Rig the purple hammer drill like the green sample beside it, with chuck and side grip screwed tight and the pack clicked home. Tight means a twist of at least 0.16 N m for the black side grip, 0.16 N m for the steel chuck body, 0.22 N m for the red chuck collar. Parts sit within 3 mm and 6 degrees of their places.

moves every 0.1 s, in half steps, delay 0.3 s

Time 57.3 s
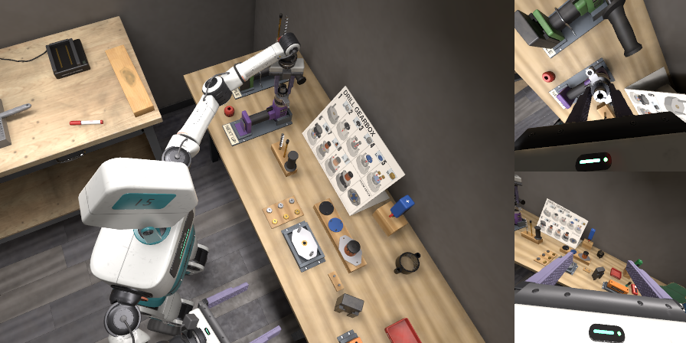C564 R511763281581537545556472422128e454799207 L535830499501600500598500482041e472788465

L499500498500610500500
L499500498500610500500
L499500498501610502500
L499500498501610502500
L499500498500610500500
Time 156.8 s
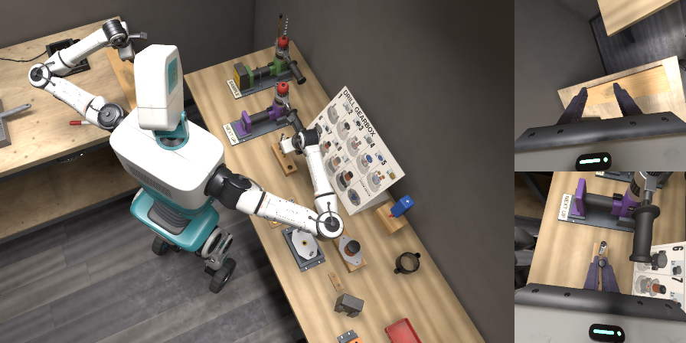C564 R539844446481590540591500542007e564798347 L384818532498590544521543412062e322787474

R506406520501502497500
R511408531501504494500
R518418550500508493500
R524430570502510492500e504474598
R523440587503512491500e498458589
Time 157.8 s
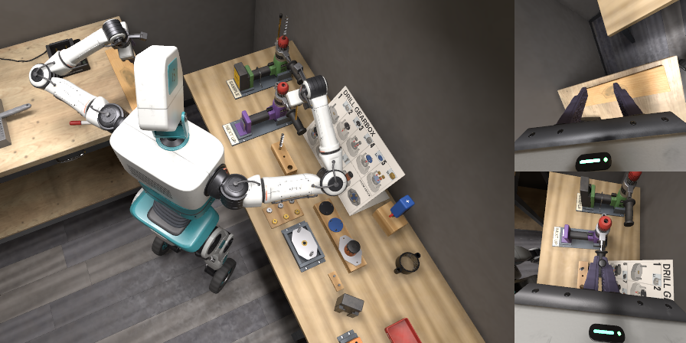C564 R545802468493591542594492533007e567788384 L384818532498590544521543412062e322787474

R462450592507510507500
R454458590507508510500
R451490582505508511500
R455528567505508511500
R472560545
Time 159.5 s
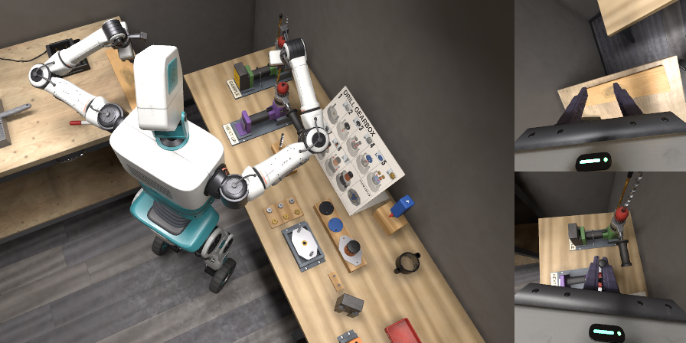C564 R531805510491587548599501516007e554783414 L384818532498590544521543412062e322787474

R499510503
R498510501
R499510498
R502512499
R500512500
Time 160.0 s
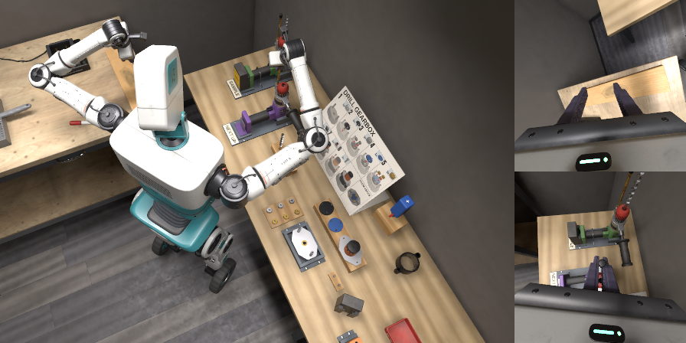C564 R530807510492588547599501516007e554783414 L384818532498590544521543412062e322787474

R500510500
R500510500
R500510500
R498510501
R498510501
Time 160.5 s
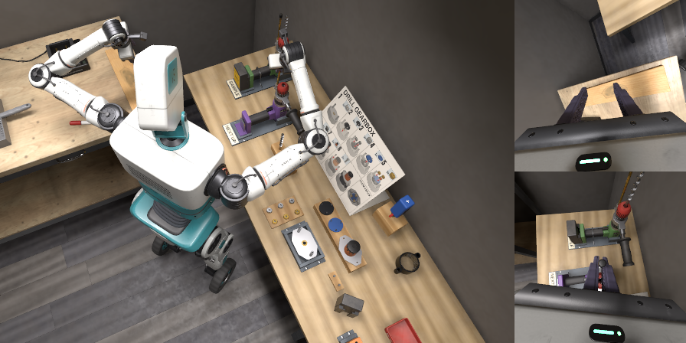C564 R531810510492588547599501516007e555785414 L384818532498590544521543412062e322787474

R500510500
R500510500
R500510500
hold
hold
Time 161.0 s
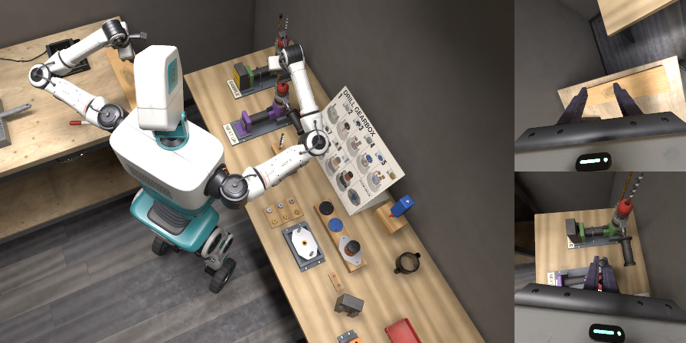C564 R530813510492588547599501516007e555786413 L384818532498590544521543412062e322787474

hold
R500502500500500500525
hold
R500502500
hold
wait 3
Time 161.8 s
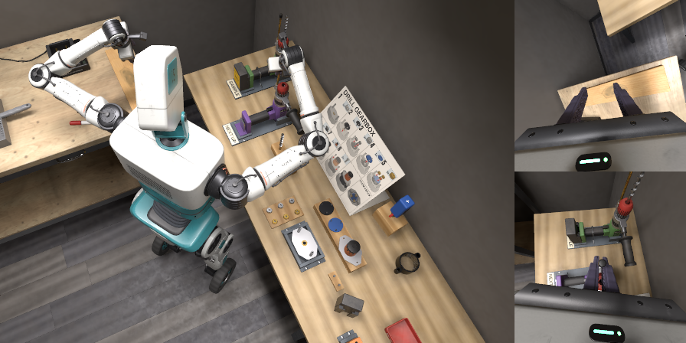C564 R530814510492588548599501516015e555787413 L384818532498590544521543412062e322787474

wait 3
R502472484
R505442468
R509424458
R508428454500500500503
R507456438
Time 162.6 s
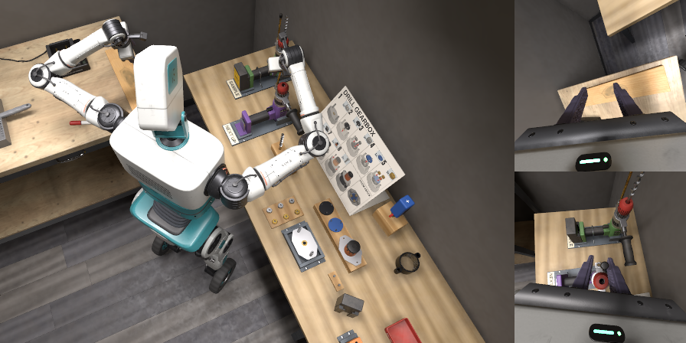C564 R530812509491588547599501516032e555786412 L384818532498590544521543412062e322787474

R510492420497500499500
R510530410
R508556409497498499500
R506568410496498501500
R505570409
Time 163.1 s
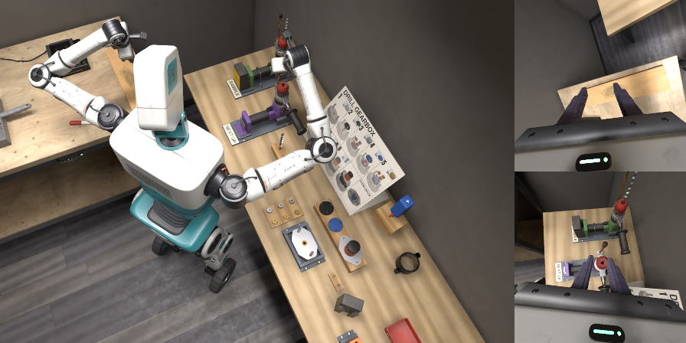C564 R533799494492588548599500516035e560781403 L384818532498590544521543412062e322787474

R507570407496500501500
R508568409
R506566410
R505564413497498499500
R504554426
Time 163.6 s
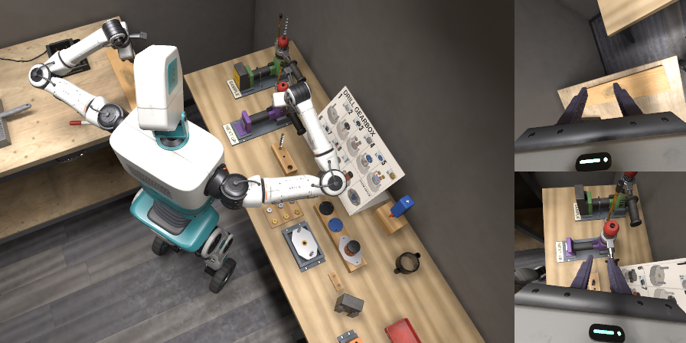C564 R535817466493589546599500516035e568793372 L384818532498590544521543412062e322787474

R503540446496500501500
R502522470
R501508490
hold
hold
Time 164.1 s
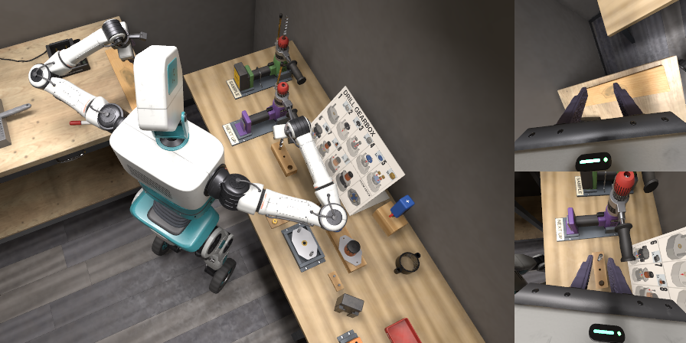C564 R536831447493589544599500517035e566793349 L384818532498590544521543412062e322787474

R500520512
R500540522
R499546524
R500544522
R497542521
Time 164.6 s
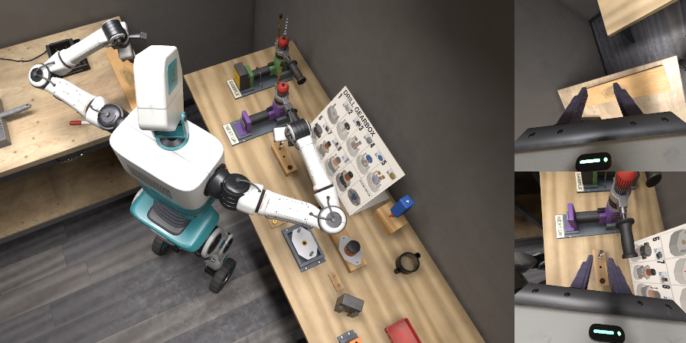C564 R536833447492590544599500517035e566794350 L384818532498590544521543412062e322787474

R497540521
R497538521
R498534516
R498520508
hold
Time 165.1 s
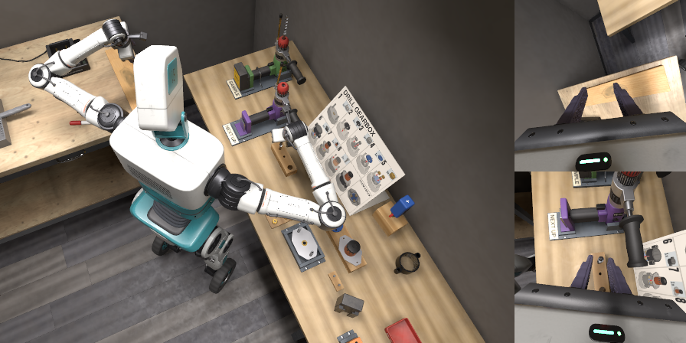C564 R535845453492590543599500517035e566799355 L384818532498590544521543412062e322787474

hold
R500500500500500500465
hold
hold
hold
hold
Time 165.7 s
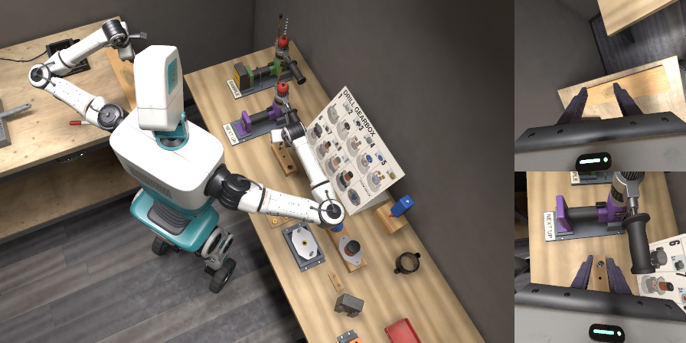C564 R535850456492590544599500517035e566801357 L384818532498590544521543412062e322787474

hold
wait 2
R500468500
R500436500
R499418503500498500500
R496412505e507474529
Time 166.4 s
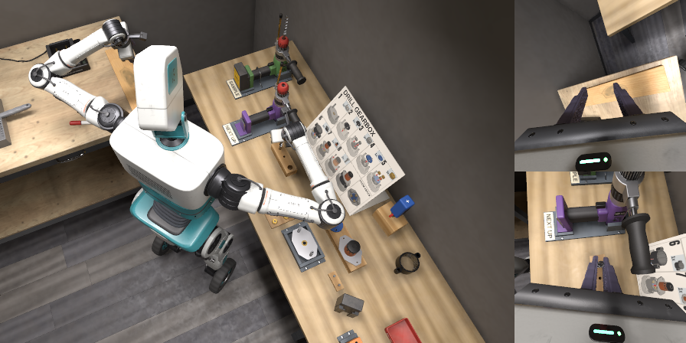C564 R535850456493590543599500517012e566801357 L384818532498590544521543412062e322787474

R490410514500498500500e506474546
R484408523500496500500e506476561
R477412534500492500500e503474577
R469414544500492500500e497468590
R467414555500490500500
